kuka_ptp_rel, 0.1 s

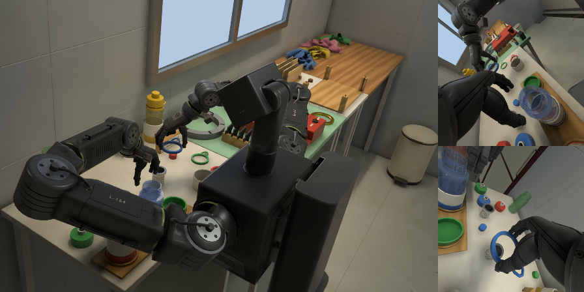R joints 116 75 -106 127 95 -56 7, 434 -216 974, 1 -1 -100, 70 71 0, 61, tips 13 2 105, 20 76 106, 5 76 106, -8 35 48, -18 34 44. L joints 117 38 -104 123 115 -45 -7, 372 -5 997, -1 0 -100, -7 100 0, 60, tips 12 -3 105, 20 -75 105, 5 -75 106, -8 -34 51, -18 -33 47. Torso joints 635. Base. Camera -254 817 1736, 39 -77 -51, -85 -52 13

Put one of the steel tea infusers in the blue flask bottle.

R: PTP_REL {A1 0.87, A2 -1.61, A3 0.13, A4 0.26, A5 2.62, A6 0.29, A7 -2.75}
R: GRIP(46.6)
L: PTP_REL {A1 -3.65, A2 -1.89, A3 0.24, A4 -4.43, A5 1.04, A6 -1.27, A7 -7.64}
L: GRIP(60.0)
L: SET_thumb({thumb_x 0.9, thumb_y 0.0, thumb_z 0.1})
L: SET_ring({ring_x 0.0, ring_y 0.1, ring_z 1.4})
L: SET_little({little_x 0.9, little_y 0.0, little_z 0.3})
